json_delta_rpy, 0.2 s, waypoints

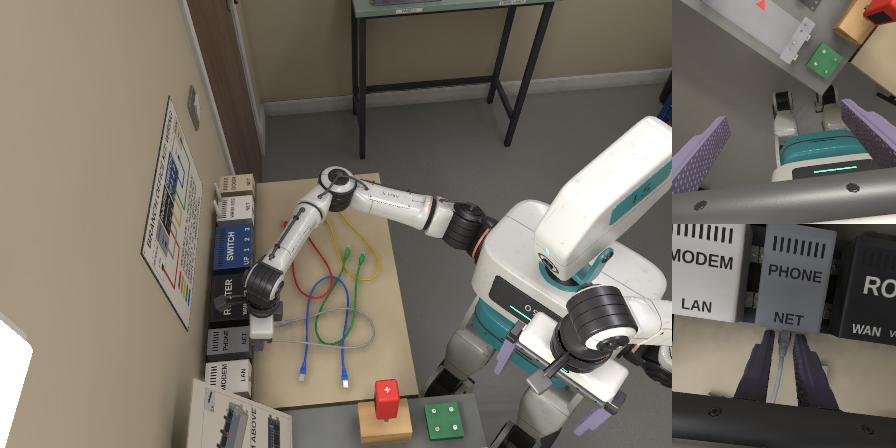R 535 -451 949, 15 -13 -98, -67 -74 -1, 22. L 361 90 1259, 0 0 -100, 0 -100 0, 128. Base. Camera 764 76 2075, -42 -44 -79, -69 73 -4

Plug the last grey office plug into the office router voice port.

{"right": {"position": {"x": -12.1, "y": -0.2, "z": 21.0}, "rotation": {"roll": -0.2, "pitch": 0.0, "yaw": -0.1}}, "left": {"position": {"x": -0.3, "y": 0.5, "z": 0.5}}, "base": {"forward": -0.1, "left": 0.0, "turn_left": 0.0}}
